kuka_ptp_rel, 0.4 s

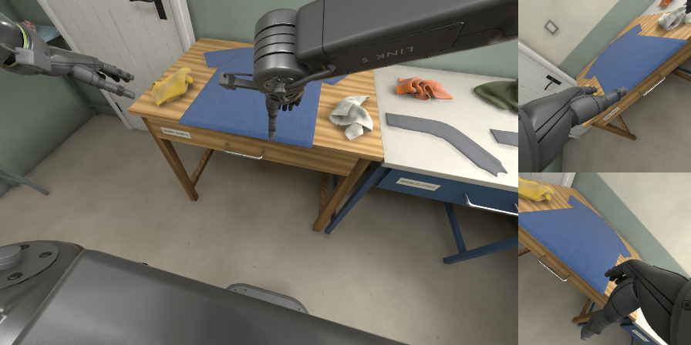R joints 130 5 -114 105 -93 67 -80, 470 69 349, 0 0 -100, 100 0 0, 81, tips 13 -10 103, 18 89 104, 3 90 105, -11 90 102, -24 88 86. L joints 48 113 -31 127 99 -63 26, 382 398 395, 0 0 -100, -100 0 0, 50, tips 67 -54 82, 21 -115 88, 3 -117 96, -13 -109 93, -28 -94 82. Torso joints 660. Base. Head 14 54. Camera 123 20 639, 56 14 -82, 25 -97 0

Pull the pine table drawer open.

L: GRIP(19.1)
L: SET_thumb({thumb_x -6.4, thumb_y -6.7, thumb_z -3.9})
L: SET_index({index_x -1.8, index_y 16.5, index_z 10.2})
L: SET_middle({middle_x 0.4, middle_y 5.6, middle_z 1.9})
L: SET_ring({ring_x -0.6, ring_y 0.2, ring_z -0.8})
L: SET_little({little_x -1.6, little_y -1.2, little_z -1.0})
